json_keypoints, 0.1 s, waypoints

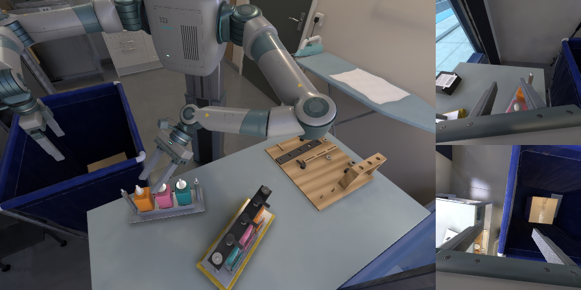R 565 -341 229, 0 0 -100, -70 -71 0, 128. L 610 74 235, 70 -37 -61, -47 -89 0, 59. Base. Camera 865 381 789, -64 -20 -74, -30 95 1
{"right": {"points": [565.3, -341.5, 348.6, 617.2, -288.9, 228.5, 512.9, -394.0, 228.7]}, "left": {"points": [525.7, 118.6, 308.3, 591.2, 39.5, 234.8, 627.9, 109.2, 234.6]}, "base": [0.0, 0.0, 0.000]}

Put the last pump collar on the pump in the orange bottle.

{"right": {"points": [565.4, -341.0, 349.0, 617.3, -288.7, 228.8, 513.0, -393.7, 229.2]}, "left": {"points": [531.9, 227.5, 333.7, 601.6, 162.2, 251.1, 626.9, 236.7, 251.1]}, "base": [0.1, 0.0, 0.000]}
